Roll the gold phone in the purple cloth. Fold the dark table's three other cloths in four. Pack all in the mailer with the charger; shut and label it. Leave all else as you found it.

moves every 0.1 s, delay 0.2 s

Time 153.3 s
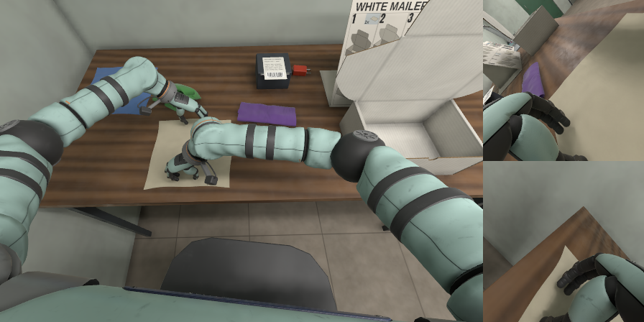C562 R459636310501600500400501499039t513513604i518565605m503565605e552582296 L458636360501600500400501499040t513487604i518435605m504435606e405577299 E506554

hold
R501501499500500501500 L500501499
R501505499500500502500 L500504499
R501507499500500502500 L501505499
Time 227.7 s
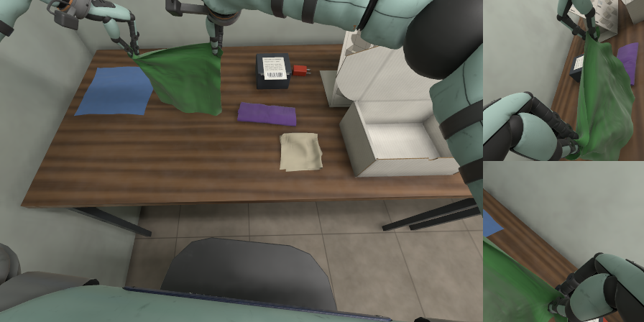C562 R484576366485599500498500600000t513534604i518540605m504536604e557532305 L436576365500600500433500426000t512468604i518459605m503463605e385554289 E506554

hold
hold
hold
hold
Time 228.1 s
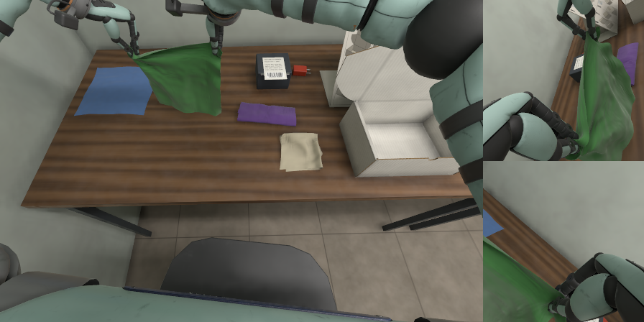C562 R484576366485599500498500600000t513534604i518540605m504536604e557532305 L436576365500600500433500426000t512468604i518459605m503463605e385554289 E506554

hold
hold
R501501499500501500500 L500500499
R500504498500501499500 L500503498
R499508497500500498500 L500508497
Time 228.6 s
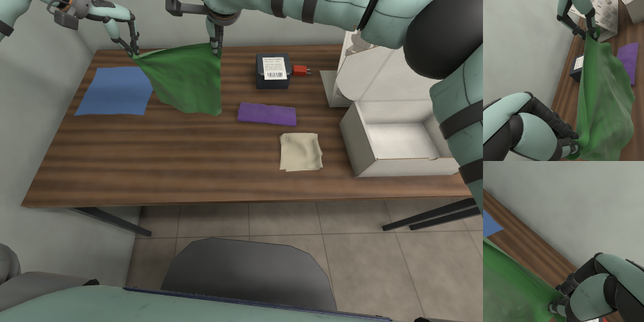C562 R484576366485599500498500600000t513534604i518540605m504536604e557533305 L436576365500600500433500426000t512468604i518459605m503463605e384554289 E506554

R499512496500500498500 L500512496
R499515494500500498500 L501515494
R499517491499500497500 L501517492
R500517488 L501517489
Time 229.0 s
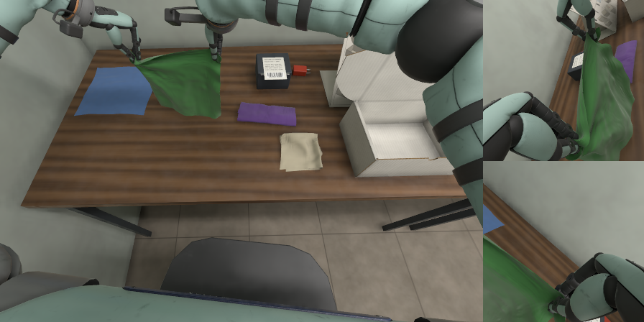C562 R483581365488599500499500600000t513534604i518540605m504536604e555535305 L435581364500600500433500426000t512468604i518459605m503463605e383557287 E506554

R501516486 L501516486
R502515483 L502514483
R503514481 L502514481
R503514481 L502514481
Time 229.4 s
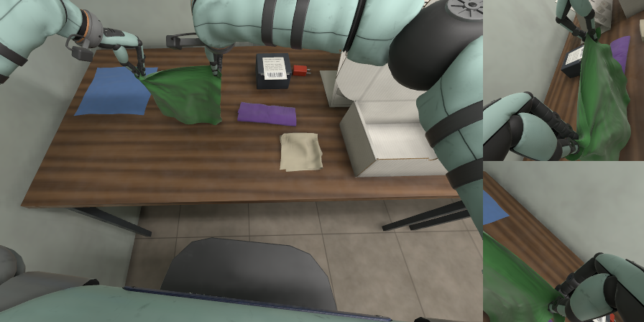C562 R483589360490600499498501600000t513534604i518540605m504536604e557538305 L436589359500600500433500426000t512468604i518459605m503463605e380560282 E506554

R502514481 L502514481
R502514481 L501514482
R502514482e502503500 L501514482
R502514482 L502514482
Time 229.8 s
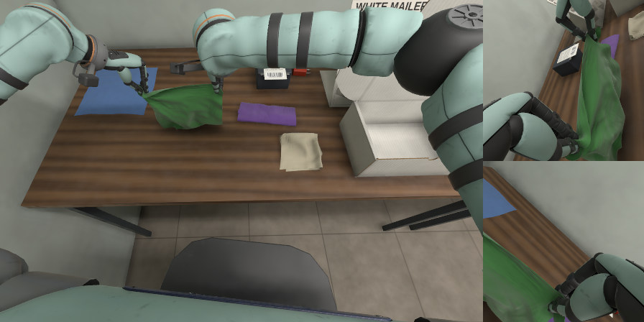C562 R483596352490600499498500600000t513534604i518540605m504536604e559540306 L436596352500600500433500426000t512468604i518459605m503463605e377561276 E506554

R502513482 L502514482
R502513482 L502514482
R502514482 L501513482
R502515482 L501513482
